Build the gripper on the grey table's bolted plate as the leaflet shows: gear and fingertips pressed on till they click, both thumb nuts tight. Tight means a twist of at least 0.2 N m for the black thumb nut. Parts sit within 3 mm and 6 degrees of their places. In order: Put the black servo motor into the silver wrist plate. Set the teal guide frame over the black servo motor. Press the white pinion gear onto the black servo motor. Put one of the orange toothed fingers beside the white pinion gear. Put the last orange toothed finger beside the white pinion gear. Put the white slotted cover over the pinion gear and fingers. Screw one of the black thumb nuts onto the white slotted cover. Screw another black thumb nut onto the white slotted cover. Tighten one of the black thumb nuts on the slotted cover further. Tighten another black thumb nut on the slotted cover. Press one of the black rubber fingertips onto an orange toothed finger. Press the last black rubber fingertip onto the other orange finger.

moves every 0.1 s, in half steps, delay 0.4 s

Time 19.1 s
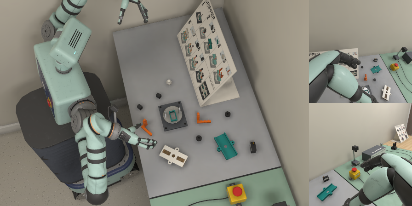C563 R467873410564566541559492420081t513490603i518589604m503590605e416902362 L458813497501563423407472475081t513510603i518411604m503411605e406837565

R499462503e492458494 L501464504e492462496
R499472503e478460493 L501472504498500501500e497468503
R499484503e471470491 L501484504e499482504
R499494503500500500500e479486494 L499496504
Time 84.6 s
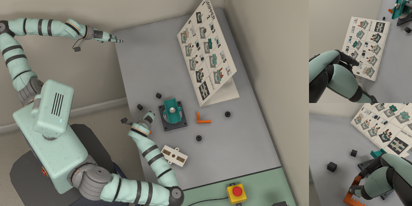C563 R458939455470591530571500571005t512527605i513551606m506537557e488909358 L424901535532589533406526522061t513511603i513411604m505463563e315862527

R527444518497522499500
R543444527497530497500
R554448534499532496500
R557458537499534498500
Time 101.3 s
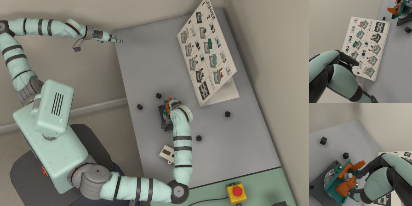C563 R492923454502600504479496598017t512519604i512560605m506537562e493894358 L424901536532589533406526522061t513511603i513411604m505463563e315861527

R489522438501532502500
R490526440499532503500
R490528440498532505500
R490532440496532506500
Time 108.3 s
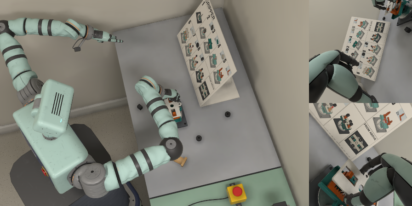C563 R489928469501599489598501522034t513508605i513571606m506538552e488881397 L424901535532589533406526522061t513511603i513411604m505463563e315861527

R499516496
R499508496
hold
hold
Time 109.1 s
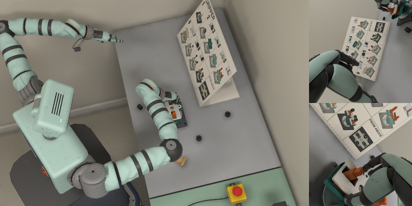C563 R488933469501599489598501522034t513508605i513571606m506538552e488885397 L424901535532589533406526522061t513511603i513411604m505463563e315861527

R499502496
R499504496
R499504498
R499506498
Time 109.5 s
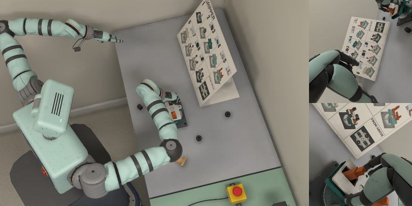C563 R489935469501599488597502522034t513508605i513571606m506538552e488886397 L424901536532589533406526522061t513511603i513411604m505463563e315861527

R499506496
R499504496
hold
hold
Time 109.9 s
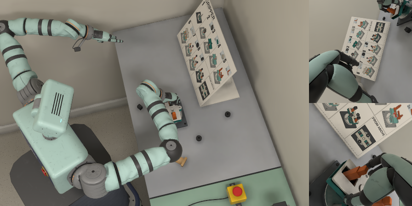C563 R489936469501599488597501522034t513508605i513571606m506538552e488887397 L424901535532589533406526522061t513511603i513411604m505463563e315861527

Rt501511499i500490499
Rt500504500i500497500
Rt500499500i500501500
Rt500498500
Rt500498500i500501500
Rt500497500i500502500
Rt500495500i500505500m500499502
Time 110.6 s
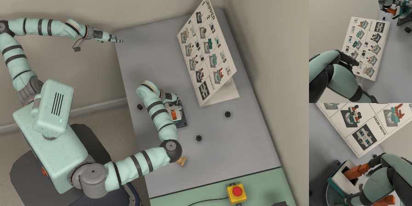C563 R488937469501599488597501522035t513508605i513572605m506538552e488888397 L424901536532589533406526522061t513511603i513411604m505463563e315861527

Rt500495500i500504500m500499505
Ri500502500m500498506
Rm500499506
Rm499500505
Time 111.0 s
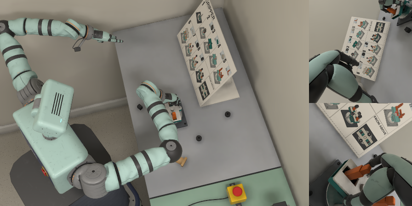C563 R488937469501599488597502522038t513506605i513574605m506538552e488888397 L424901535532589533406526522061t513511603i513411604m505463563e315861527

hold
Rm500500502
hold
Rm500500501
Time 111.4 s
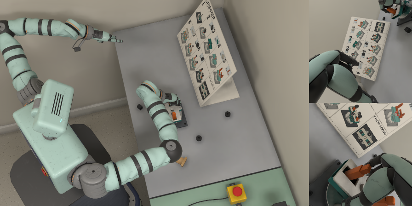C563 R488937469501599488597502522044t513501605i513578605m506536558e488888397 L424901536532589533406526522061t513511603i513411604m505463563e315861527

R499494496
R499482496
R499468498
R499446498
R503432497502500499500t500501500i500497500
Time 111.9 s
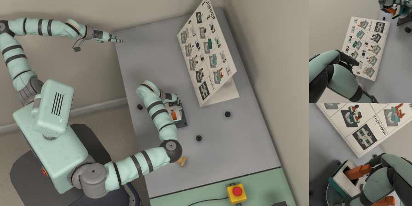C563 R488937469501599488597502522044t513501605i513578605m505536562e488888397 L424901536532589533406526522061t513511603i513411604m505463563e315861527

R521450493509494495500t500507500i500492500
R543478490518484492500t500510500i500488500
R559496488521478488500t500510500i500490500
R572504488521476487500t500508500i500495500
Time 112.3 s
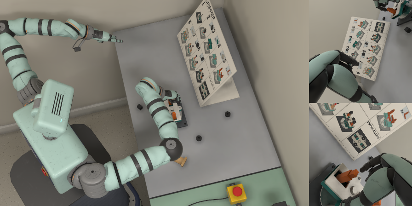C563 R489928469501599488597501523044t513501605i513578605m505536562e488883397 L424901536532589533406526522061t513511603i513411604m505463563e315861527

R581510489518474485500t500499500i500498500
R587514489515472482500t500504499i500492499m500500499
R592518490509470484500t500502500i500499500m501500500
R595522488502468489500t500504500i500497500m501500500
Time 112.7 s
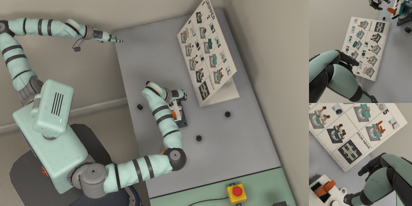C563 R499924468509600502594491534028t513510605i513566605m505536562e491884388 L424901535532589533406526522061t513511603i513411604m505463563e315861527

R600524489496468495500t500501500i500503500m500500501
R600528489491468499500
R595530493489470504500
R588530493487472511500
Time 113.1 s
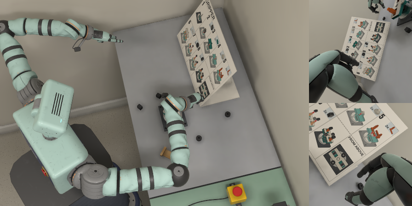C563 R519928467518598512582479552023t513514605i513562605m506536562e493890375 L424901535532589533406526522061t513511603i513411604m505463563e315861527

R576530493486476515500
R562530496488480515500
R539528497491484511500
R520526497494490508500
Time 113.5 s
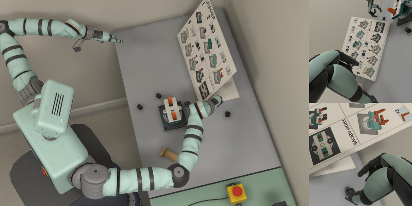C563 R541935465513599508568486572023t513514604i513564605m505536563e493890374 L424901535532589533406526522061t513511603i513411604m505463563e315861527

R506514498498496505500
hold
R497498497
hold
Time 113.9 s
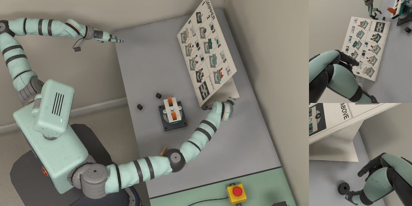C563 R552943464501600500558499582024t513514604i513564605m505536563e490891389 L424901535532589533406526522061t513511603i513411604m505463563e315861527

R497498497
hold
hold
hold
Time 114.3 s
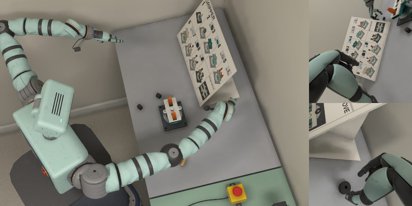C563 R553944464500600500557500582024t513514604i513564605m505536563e488892394 L424900535532589533406526522061t513511603i513411604m505463563e315861527

R494496496
hold
R496498495
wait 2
R497516497
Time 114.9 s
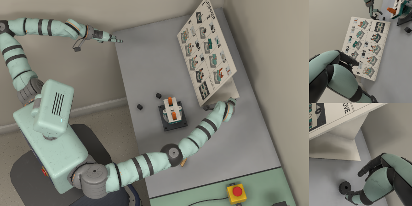C563 R553944464500600500557500582024t513514604i513564605m505536563e488892394 L424901535532589533406526522061t513511603i513411604m505463563e315861527

R496536495
R496538495
R497528497
R497512497
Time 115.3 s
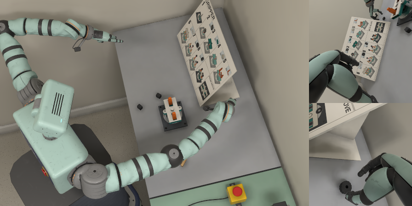C563 R553944464500600500557500582024t513514604i513564605m505536563e488892394 L424901535532589533406526522061t513511603i513411604m505463563e315861527

hold
R496496495
Rt500503500i500498500
Rt500505500i500496500
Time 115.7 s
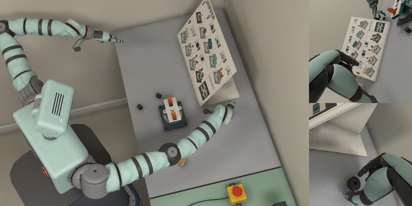C563 R553952464500600500557500582024t513514604i513564605m505536563e486895397 L424901535532589533406526522061t513511603i513411604m505463563e315861527

Ri500496500
Rt500504500i500496500
Rt500504500i500496500
Rt500504500i500496500
Rt500504500i500496500
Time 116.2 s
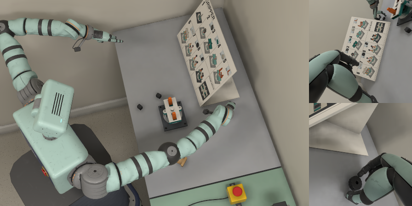C563 R553953464500600500557500582021t513516604i513563605m505536563e486896398 L424901535532589533406526522061t513511603i513411604m505463563e315861527

Rt500504500i500496500
Rt500501500i500499500
Rt500505499i501495499m500500498
Rt500509497i501491497m500500497
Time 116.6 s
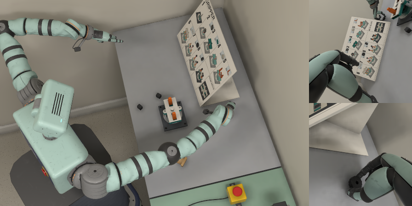C563 R553953464500600500557500582013t513521605i513558605m505536563e486896398 L424901535532589533406526522061t513511603i513411604m505463563e315861527

hold
Rt500510498i501491498m500500497
R497490497m500500497
R495480498
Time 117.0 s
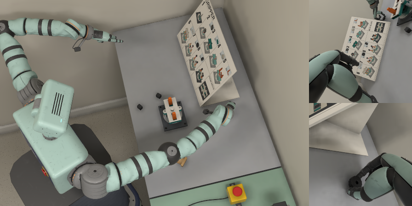C563 R553953464500600500557500582011t513523605i513557605m505536562e486896398 L424901535532589533406526522061t513511603i513411604m505463563e315861527

R494468496i501490498m500500497
R496464495
R496474495502500499500
Rm500500498
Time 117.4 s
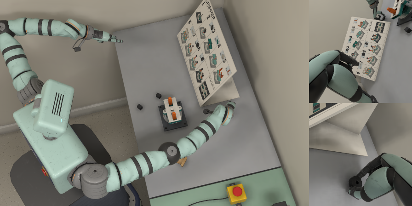C563 R553952464500600500557500582010t513524605i513556605m505537558e486895398 L424901535532589533406526522061t513511603i513411604m505463563e315861527

hold
hold
R489478498500490500500m500501498
R478458497500480500500
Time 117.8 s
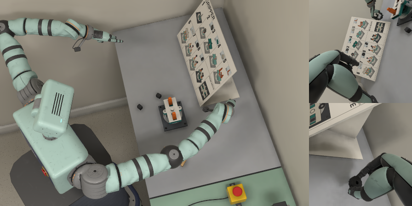C563 R552947464500600500557500582010t513524605i513556606m505537555e488893393 L424901535532589533406526522061t513511603i513411604m505463563e315861527

R461450497501474502500
R444452498503468501500e515486457
R436458499503464501500
R434466499501464502500
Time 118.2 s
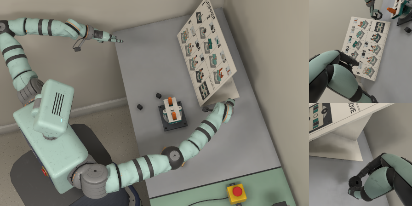C563 R551944464500600500553500585011t513524605i513556606m505537553e489893392 L424901536532589533406526522061t513511603i513411604m505463563e315861527

R432472500501464502500
R432474500501462502500
R432478500501462502500
R432480500503464501500
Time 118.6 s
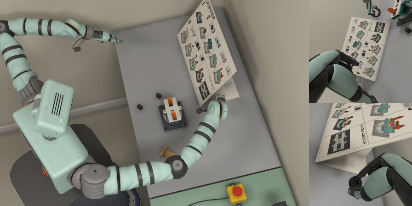C563 R539935464500600501530499595011t513524605i513556606m505538553e492890382 L424900535532589533406526522061t513511603i513411604m505463563e315861527

R430482501503464501500
R430486501501462502500
R430490501501462502500
R430492501501464502500
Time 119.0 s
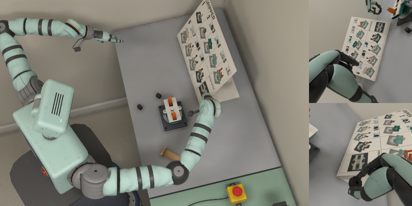C563 R523929465500600502500498600011t513524605i513556606m505538553e493891376 L424901535532589533406526522061t513511603i513411604m505463563e315861527

R435496501501466502500
R443502500503470501500
R458510500503476501500
R472512499501482502500
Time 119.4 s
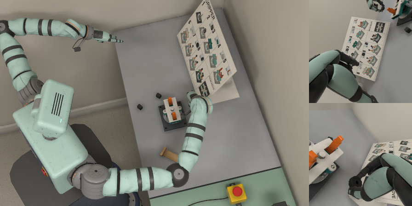C563 R509928466500600503475497597011t513524605i513556606m505538553e493892375 L424901535532589533406526522061t513511603i513411604m505463563e315861527

R485506499
R495500498500498500500
hold
hold
